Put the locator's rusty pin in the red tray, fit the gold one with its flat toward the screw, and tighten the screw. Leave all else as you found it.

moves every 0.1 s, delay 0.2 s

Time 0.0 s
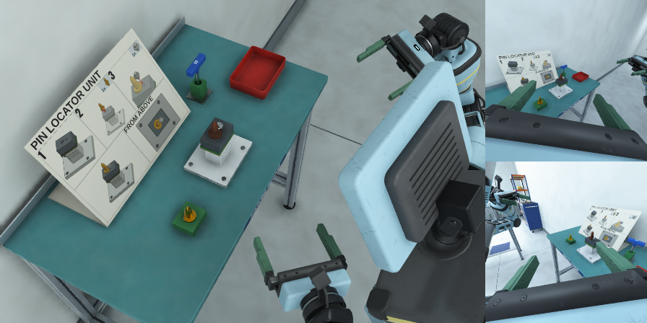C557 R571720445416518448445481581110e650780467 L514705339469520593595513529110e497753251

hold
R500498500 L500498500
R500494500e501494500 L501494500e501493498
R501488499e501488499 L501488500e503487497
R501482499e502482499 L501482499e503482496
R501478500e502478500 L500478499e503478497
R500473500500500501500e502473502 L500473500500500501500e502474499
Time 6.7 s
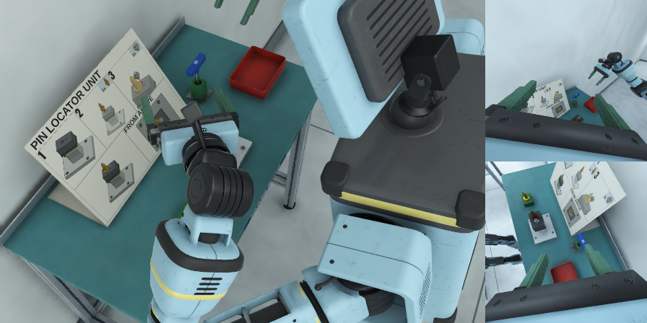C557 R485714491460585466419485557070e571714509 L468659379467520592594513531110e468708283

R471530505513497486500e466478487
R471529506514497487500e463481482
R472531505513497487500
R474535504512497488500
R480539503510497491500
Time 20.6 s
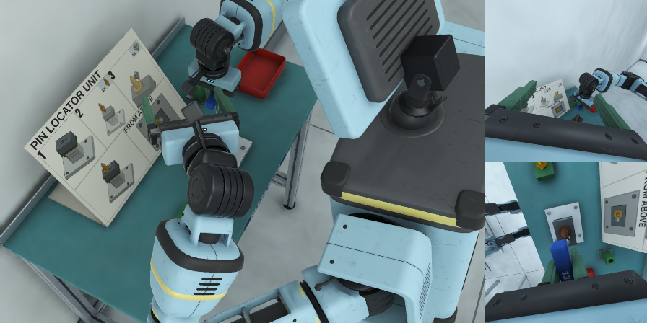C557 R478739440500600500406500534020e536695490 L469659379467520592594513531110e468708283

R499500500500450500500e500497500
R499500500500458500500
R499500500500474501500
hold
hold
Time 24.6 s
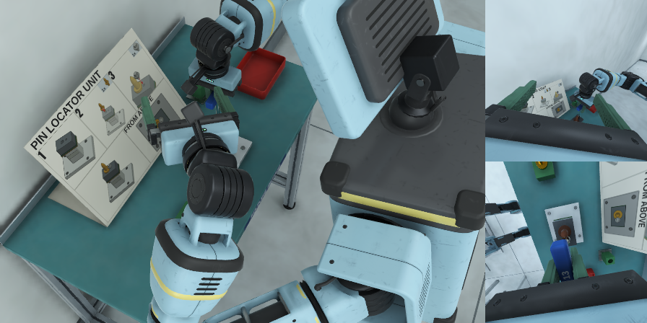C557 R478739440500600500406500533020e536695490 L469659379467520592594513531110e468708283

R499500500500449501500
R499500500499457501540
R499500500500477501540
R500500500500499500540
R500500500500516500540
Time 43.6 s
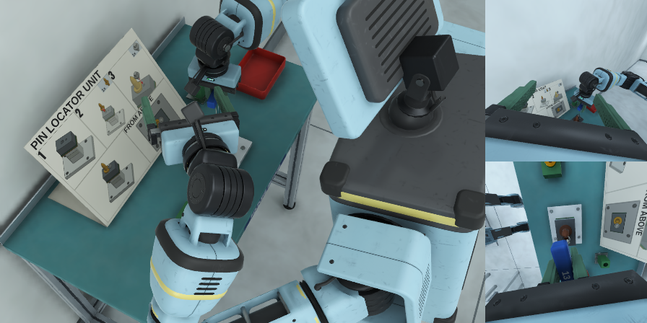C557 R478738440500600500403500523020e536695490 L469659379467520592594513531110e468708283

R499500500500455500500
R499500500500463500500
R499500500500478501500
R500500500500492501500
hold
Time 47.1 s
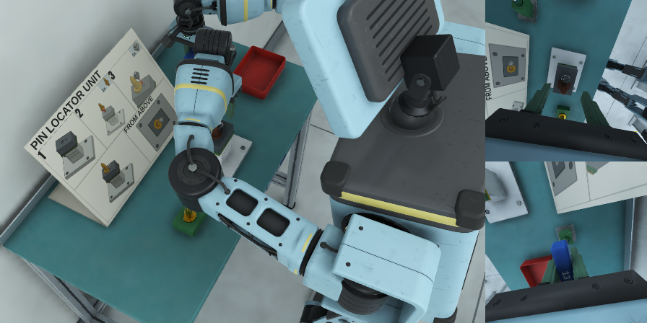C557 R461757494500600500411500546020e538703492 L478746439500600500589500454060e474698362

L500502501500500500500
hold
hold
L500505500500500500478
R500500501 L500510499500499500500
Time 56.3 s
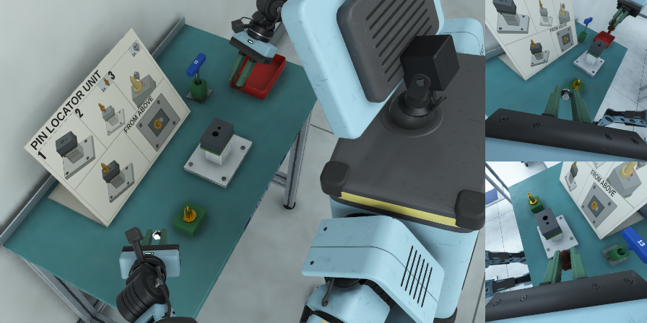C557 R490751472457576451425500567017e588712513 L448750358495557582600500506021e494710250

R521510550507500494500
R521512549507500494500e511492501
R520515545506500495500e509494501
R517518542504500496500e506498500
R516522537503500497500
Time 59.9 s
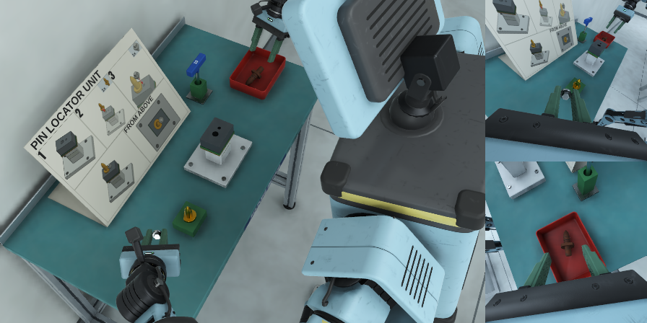C557 R507768513468587464426500567060e598711513 L448750359495557582600500506021e494710250

R484465458495501505500
R483471455495502504500e495495501
R482476452495502505500e491497501
R482484450495501505500e487502500
R482491448495501504500e483505500
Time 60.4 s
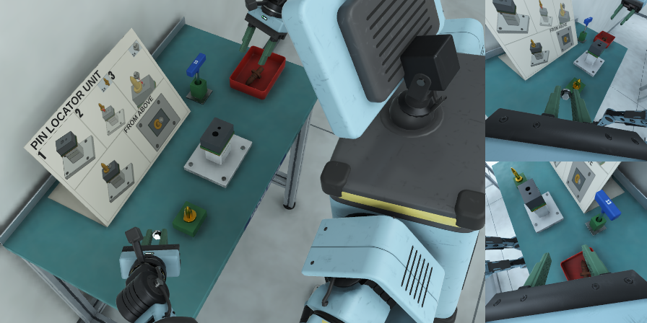C557 R499750490459581458428499569060e599707514 L448750359495557582600500506021e494710250

R481494447496501504500
R481498447496501504500
R481498447496501504500
R482499447496501503500
R481499447496501504500
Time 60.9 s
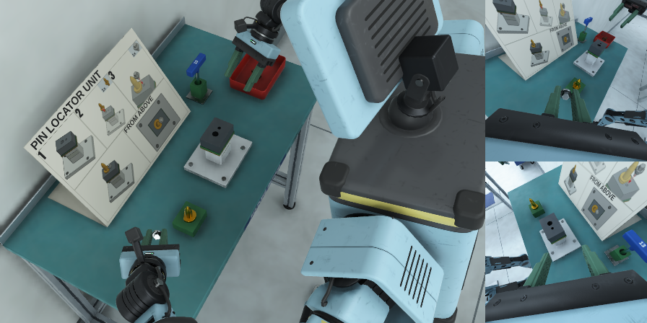C557 R489746462452574453429500571060e589710513 L448750358495557582600500506021e494710250

R481499447496501504500e466509491
R482500448497501503500
R482500449497501504500
R483506451497501503500
R484510452497501502500
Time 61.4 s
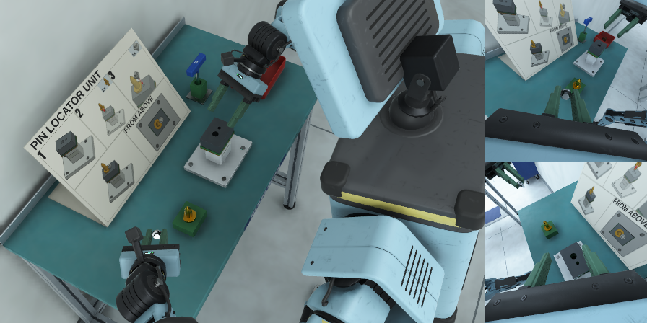C557 R479746433448568449430500572060e570716509 L448749358495557582600500506021e494710250

R485515455498501502500
R485519458e471519476
R487522462499500501500e474518475
R488525464e478520474
R489526466e481521474
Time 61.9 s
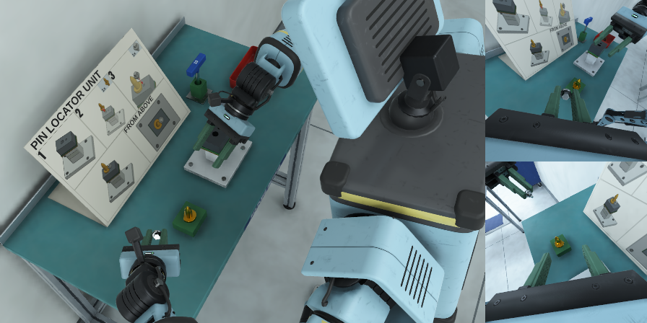C557 R470754409445565448431500573060e552726497 L448750358495557582600500506021e494710250

R489524468
R492519477
R495512485
R498505493
hold
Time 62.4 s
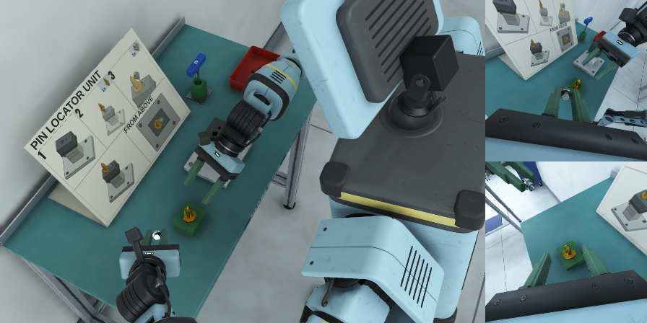C557 R465766392445564447431500572060e542736482 L448750358495557582600500506021e494710250

hold
hold
R498505500
R496511499
R494518496
R491522494500500500480
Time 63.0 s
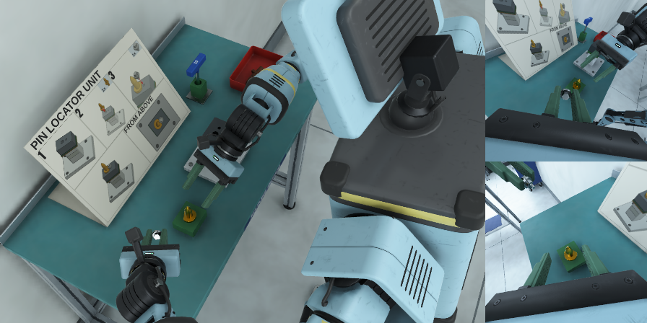C557 R464767392445564447431500573060e542737481 L448750358495557582600500506021e494710250

R490521492
R491516492
R492512493
R494509494
R497505496
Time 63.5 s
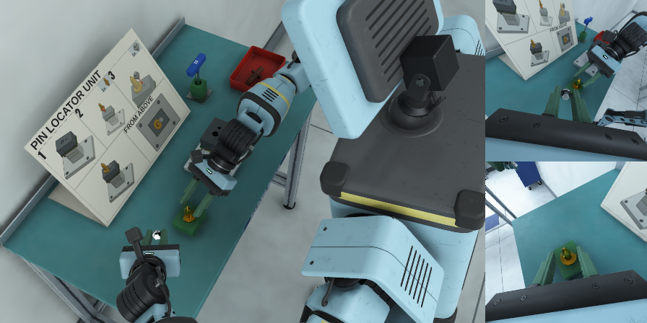C557 R460777388445565447431500572040e540742476 L448750358495557582600500506021e494710250

hold
hold
R500499500500500500460
hold
hold
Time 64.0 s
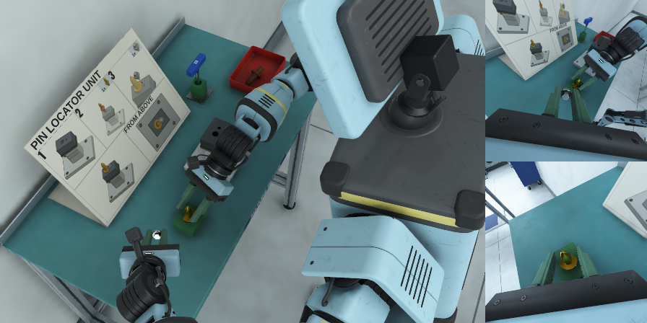C557 R458780387445564447431500573040e539743474 L448750359495557582600500506021e494710250

R500500500
hold
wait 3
R500495500e498495502
R500488500e497492504
R500477501500501501500e496490505
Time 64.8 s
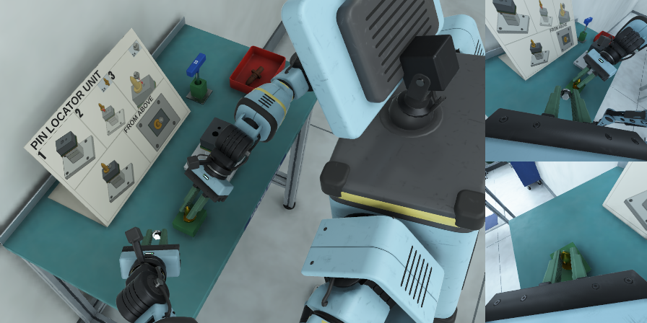C557 R458779387445565447431500573017e539743474 L448750358495557582600500506021e494710250

R500470502500502500500
R500472504500508500500
R500479508500514500500
R500483509500518500500
R499482510500519500500
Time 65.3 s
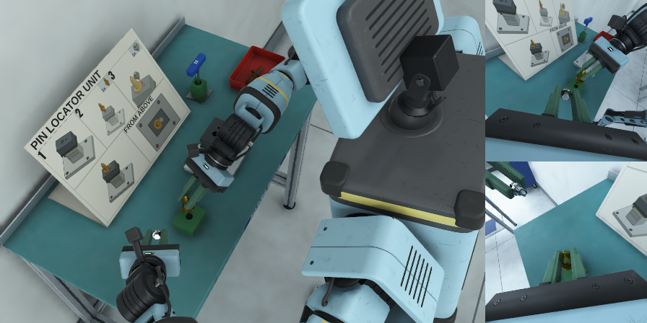C557 R458767388440565452437500578017e537738475 L448750359495557582600500506021e494710250

R500483510500518500500
R501483511500518500500
R501484511500519500500
R502484511500519501500e493500490
R502485511500519501500e491497490
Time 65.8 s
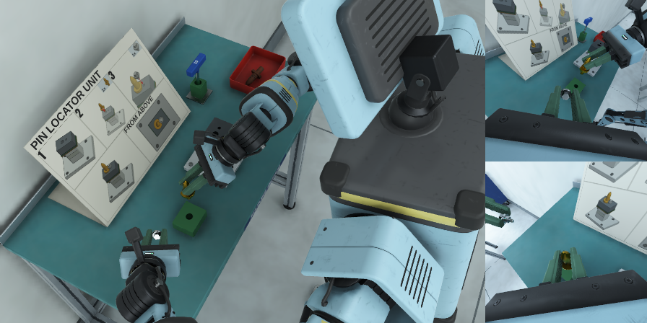C557 R459758394428565475467500594017e537742472 L448750358495557582600500506021e494710250

R502486512500518500500e489492492
R503488513500518499500e487486495
R504489515500518499500e487483497
R505491516500518500500e488482498
R506493517500518500500e489482498
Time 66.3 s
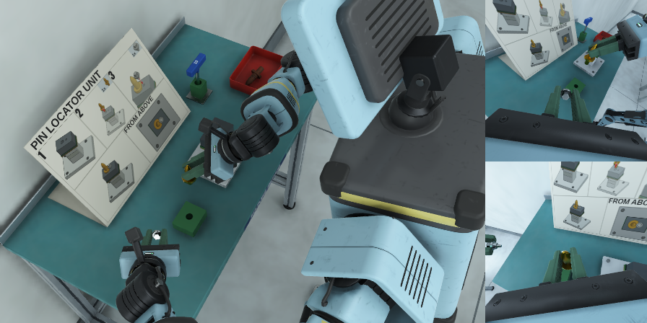C557 R460750402424564504505500600017e531737468 L448750358495557582600500506021e494710250

R506494519500519500500e490483498
R507495519501519499500e490484498
R507495519501518499500e491484498
R507495519500518500500e492484498
R507495520500519500500e493484499
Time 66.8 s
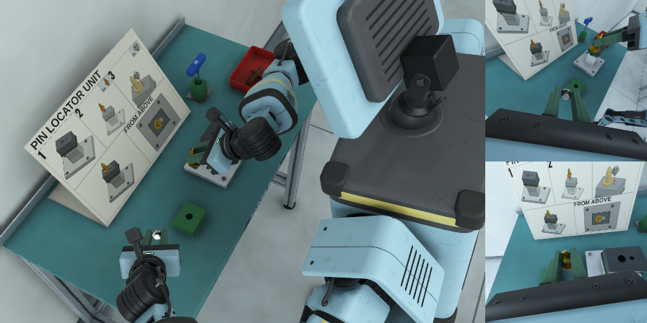C557 R463747411428564527535500594017e527730467 L448750359495557582600500506021e494710250

R508496519500519499500e492482499
R508496518500518499500e489463502
R508496519500518500500e487449503
R508494520500518500500e490449501
R509496519500518499500e493457497
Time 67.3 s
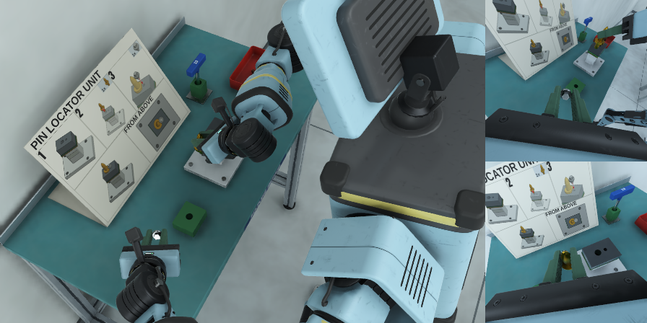C557 R467745421442564550565500576017e522718467 L448750359495557582600500506021e494710250

R509496519500519499500e496463495
R509500520500519499500e498473496
R510505521500519500500e499482499
R510510521500517500500e500489500
R508510518500513500500e500492500
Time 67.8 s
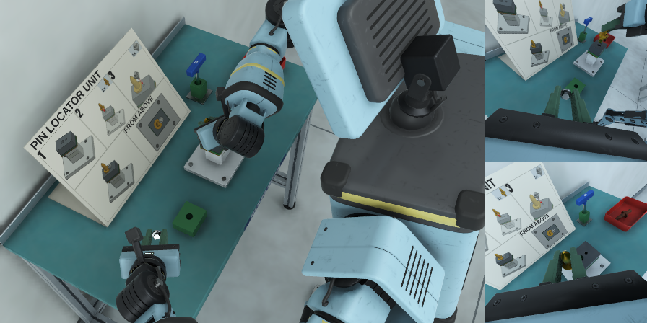C557 R473744433465564568589500546017e519694466 L448750358495557582600500506021e494710250

R506508513500509500500e501491500
R504506506500505500500e500495499
R501501501
hold
hold
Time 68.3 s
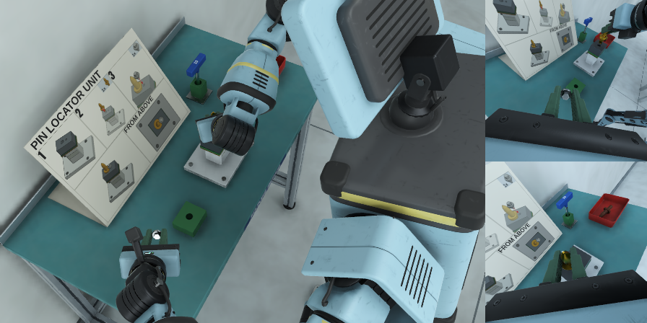C557 R475748439475564573595500532017e519691466 L448749359495557582600500506021e494710250

R500503499
R501506499e498497496
R501508499e498494495
R500506499e498494495
R500505499e499495496
R500505500e499496496
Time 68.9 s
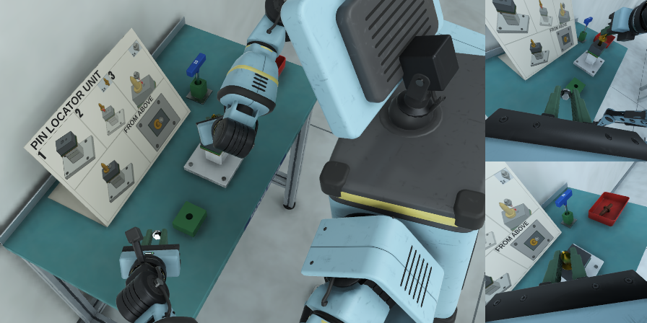C557 R475750438475564573595500532017e519690465 L448750359495557582600500506021e494710250

R500502500e500497498
Re500499499
hold
hold
R500503500e499498498
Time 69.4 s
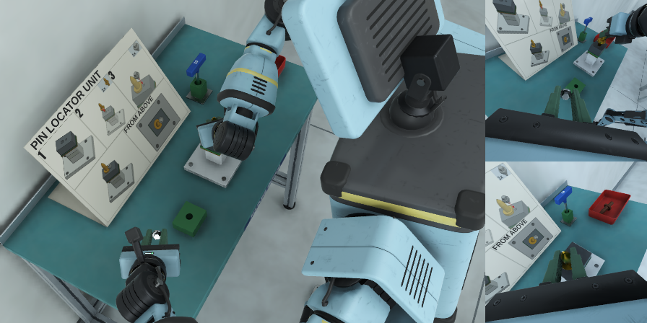C557 R475752438475564572595500532017e518688463 L448750358495557582600500506021e494710250

R500506500e498497496
R500509500e498498495
R500510500e498499495
R500509500e498501496
R500508500
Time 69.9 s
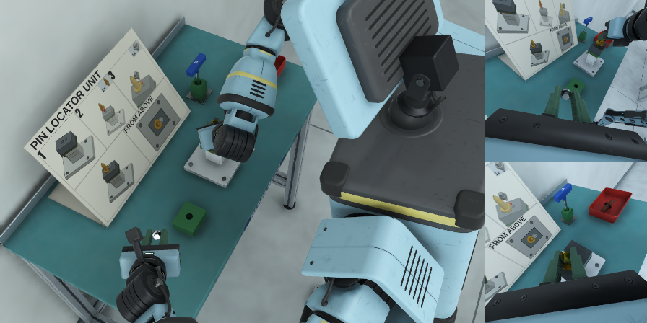C557 R475755438475564573595500532017e518688462 L448749358495557582600500506021e494710250

hold
hold
hold
R500503500
R500501500499500499539
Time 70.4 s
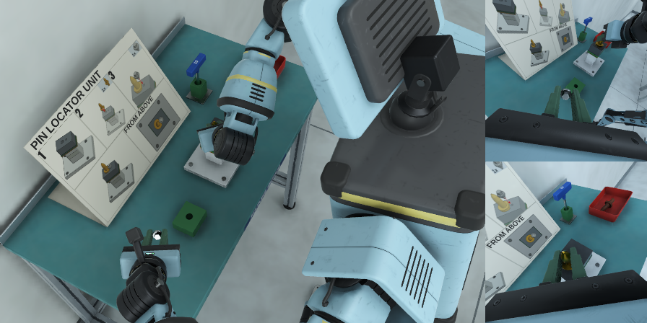C557 R475756438475564573595500532017e517688461 L448750358495557582600500506021e494710250

hold
R500500500
hold
hold
hold
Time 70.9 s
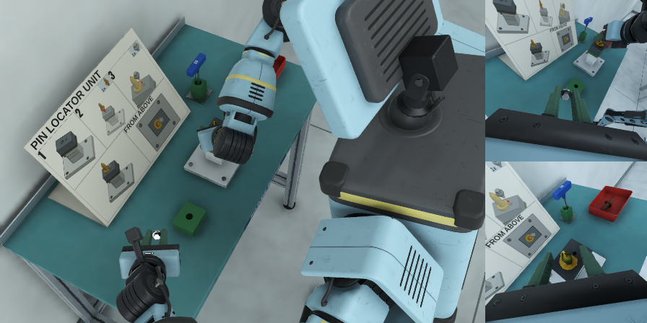C557 R475757438476564573595500532056e517688461 L448750359495557582600500506021e494710250

R500500500
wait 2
R501495496500500500514e500490495
R503488492e499481490
R504476488e501472488
R505468488500499500500e503466488
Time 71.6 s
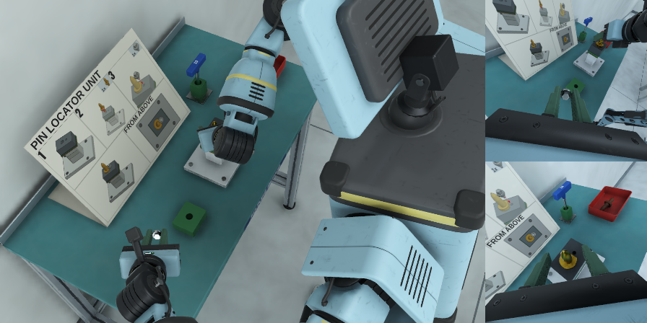C557 R476755437475564572595500532067e517686460 L448749359495557582600500506021e494710250

R501464494500496498500e508465495
R499472502500492495500
R496482511500488494500
R494496516499485492500
R493499517499484492500
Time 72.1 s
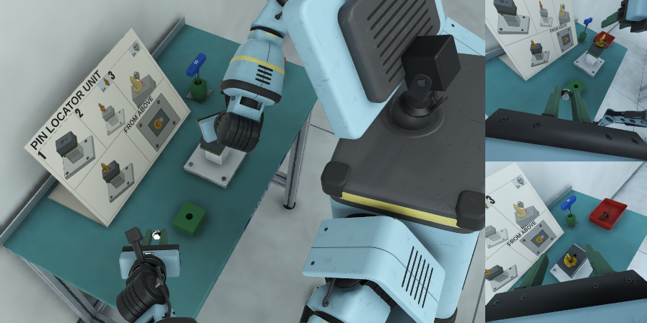C557 R476739435471566569590495543070e521669460 L448750358495557582600500506021e494710250

R494499516499484492500
R494500516500483492500
R494501516500483492500e515501527
R494500516499483492500
R494500517499484491500
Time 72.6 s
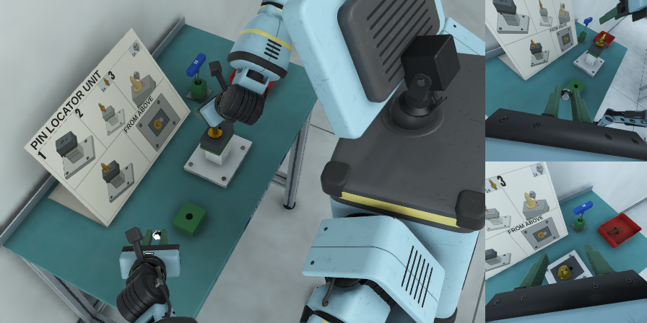C557 R473739443462571559573484566070e527667470 L448750358495557582600500506021e494710250

R495499517499484492500
R495501516499483492500
R495500516500483491500
R495500516500484491500 L500500501
R495500516499484492500 L502500505498501500500
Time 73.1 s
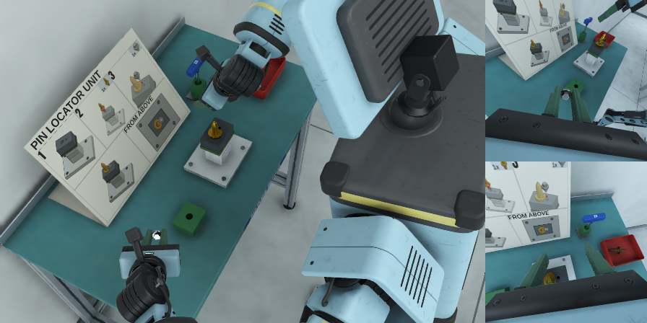C557 R470739452458578545546475585070e536667483 L448750358495557582600500506021e494710250

R495500516499483492500 L505499512496502500500
R495500517499483492500 L510498524493504501500
R495501517499483491500 L513497533490505503500e474509527
R496501516499483491500 L515496540487506503500
R496500516500483492500 L517495543485507503500
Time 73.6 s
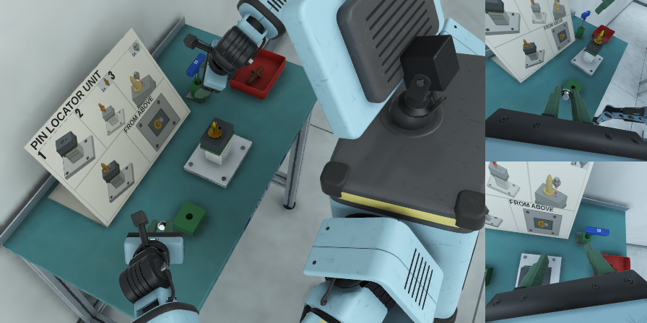C557 R467739461459586531513472595070e544669491 L451749366498563577600502501021e490712254

R496500517500484492500 L518495545485507503500
R496500517499484491500 L518495545485507504500
R496500517499483491500 L518495544485508504500
R496500516499483492500 L518494544485508503500
R497500516499483492500 L518494545485507503500
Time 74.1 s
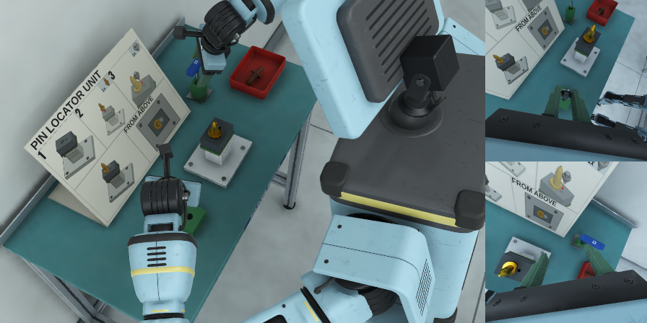C557 R465739470466592518479473594070e549671496 L460747390503582557599506487021e471717280

R497500517500483492500 L517495545485507503500e486482571
R497499517500483492500 L517494545485508503500
R497500517499483491500 L517493544486508504500
R497500517499483491500 L518494544486507504500
R497500517500483492500 L517494544485507503500
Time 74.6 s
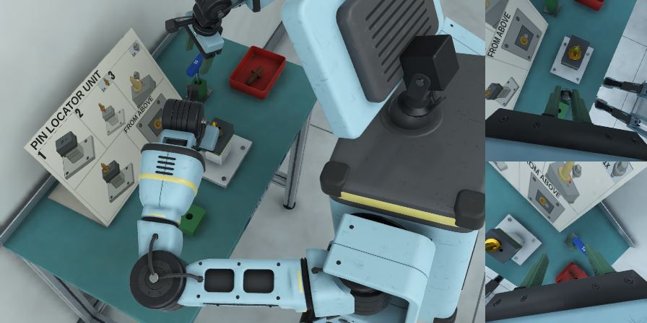C557 R463739479476597508447480582070e549675497 L469743414505595531596505471021e461709318

R497500517500483492500 L517493545485508503500
R497500517499484491500 L516496542486507504500
R497502517499484491500 L513509533490505503500
R497506517500484492500 L508522522494504502500
R497518514500486493500 L503531510497502501500
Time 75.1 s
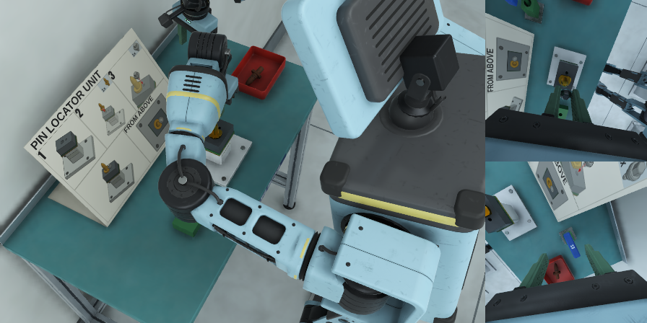C557 R461739489492600500420494560070e542680493 L478742439501600502590500457021e473698361

R498526509500490495500 L500533503
R499525505500495498500 L500527500
R500517502500498500500 L500517500
R501509501 L500508500
hold
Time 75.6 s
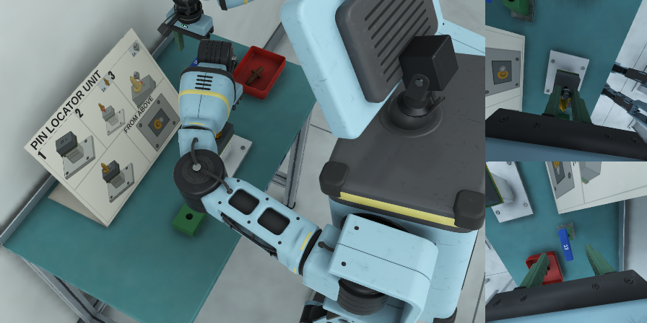C557 R460749494500600500411500546070e537686491 L479756441500600500590499456021e476704365

hold
hold
R500506500 L500504498
R500513500501500500472e498503499 L499507497
R500525500e497508498 L499507497
R500532500 L499505499
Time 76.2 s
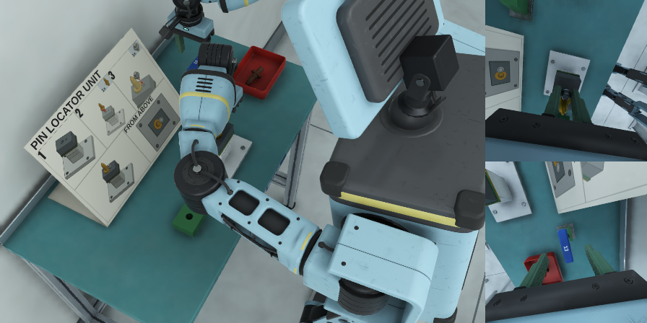C557 R461751494500600500411500546070e537687491 L479758441500600500590500456021e476705364

R501535500 L500505500
R500531500 L500504500
R500523500
R500516500
R500508500
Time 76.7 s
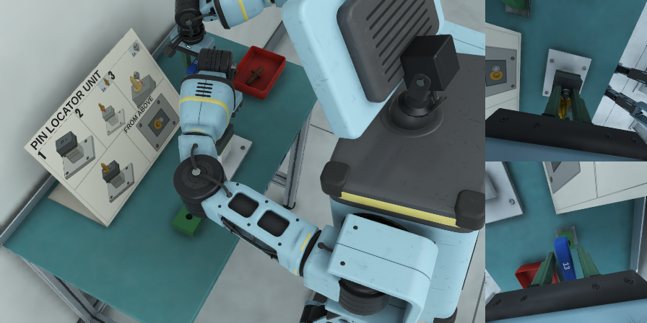C557 R461767494500600501411500546042e535695490 L479761440501600500590499456021e476706363

hold
hold
R500500500500500500460
R500500500500500500460
R500500500500500500465
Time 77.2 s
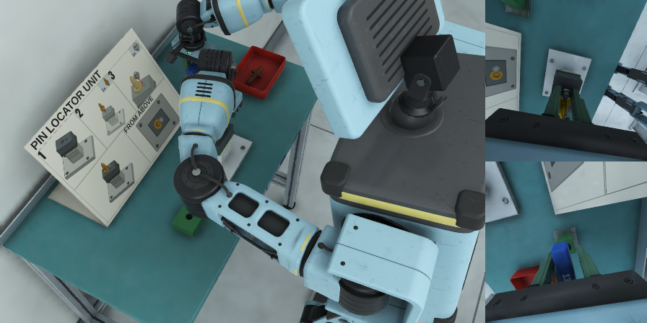C557 R461771494500600501411499546041e535697489 L479761440501600500590499456021e476706363

hold
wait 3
L500500501500501500527
hold
hold
hold
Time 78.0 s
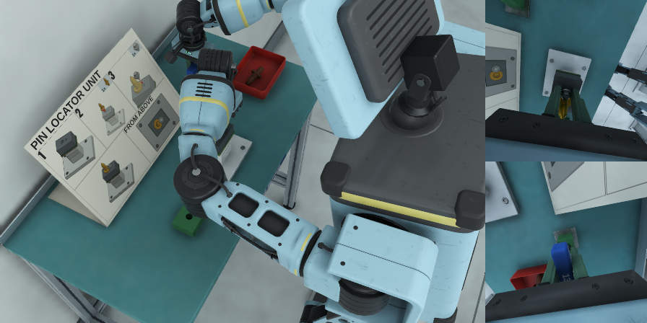C557 R461771494500600501411499546020e535697489 L479761440501600500590499455021e476706364

R500499500 L500499499500500500512
R499493501 L500493499
R499485501 L500486500
R500474500 L500473500
R500466499500500500500 L499464496502499500500
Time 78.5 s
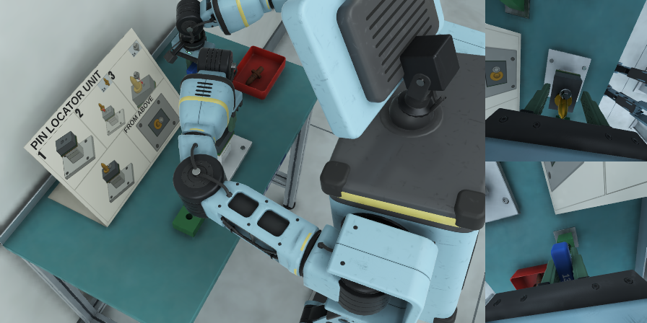C557 R461770494500600501411500546020e535696490 L479760440501600500589499455060e476706363

R501456498 L493470481506496499500
R502454493 L487484466511494497500
R507460477500501500500 L483496457514493496500
R512469462e510475504 L483502454516492496500
R516475455500502499500e509476502 L483504453516492496500
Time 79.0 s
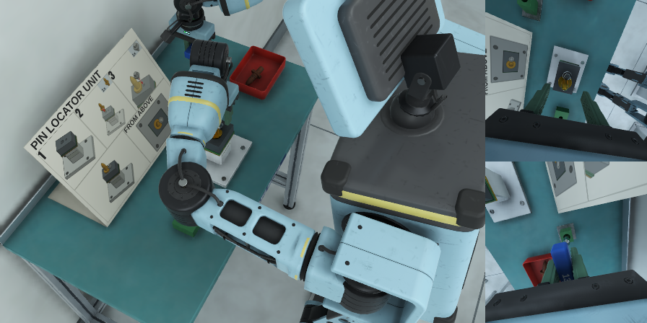C557 R461751493499600500411499546020e538687491 L476746433502600509591502460060e469701352

R517477453 L483504453516492496500
R516479452500502500500 L482505454515492496500
R515478452 L482503454515492496500
R516483452 L482503454516492496500
R516489454499501499500 L482504454516492496500
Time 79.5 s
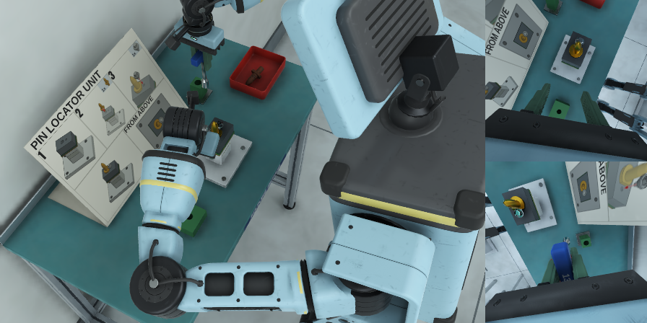C557 R469737470499600501413499549020e542675492 L467747408504592538597506475060e461711312

R515496457 L482504454515493496500
R513502462e494492491 L481503454515493496500
R510505472500501500500 L481502454516492497500
R507504481 L481502454516492497500
R503502491 L483502457515493497500
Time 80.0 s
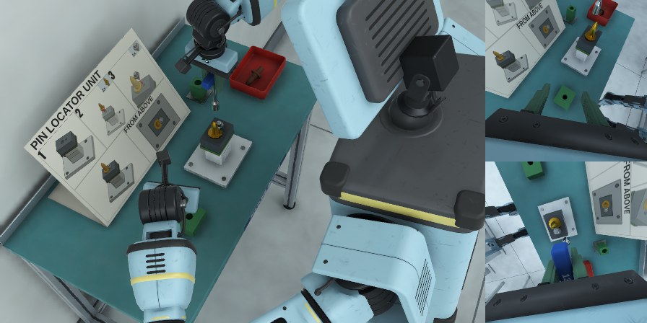C557 R477732446500600500413500550020e541669488 L457749383502577563599505491060e474717274

L484502461513493497500
L488502472509495497500
L492501483506497498500
L496501493
L499500498
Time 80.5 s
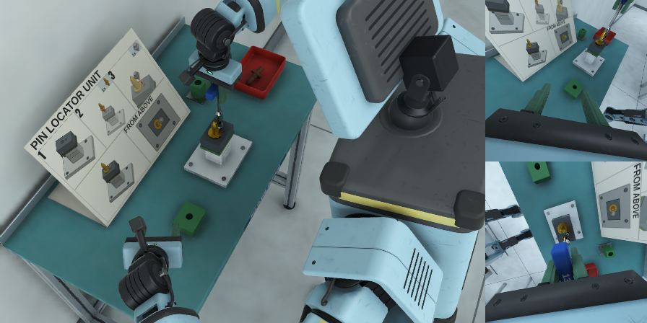C557 R479734441500600500414499551020e539668487 L449750361496559580600500505060e492711252

hold
hold
R500502498500496500500
R499504496500493500500
R499507496500494500500
